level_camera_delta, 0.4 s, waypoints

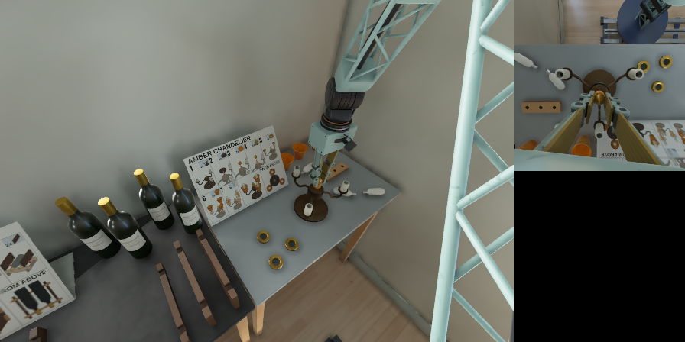R 241 589 573, 0 100 0, -90 0 -44, 25. Base. Camera 780, 0 69 72, 100 0 0

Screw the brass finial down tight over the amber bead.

R500500500500527500491
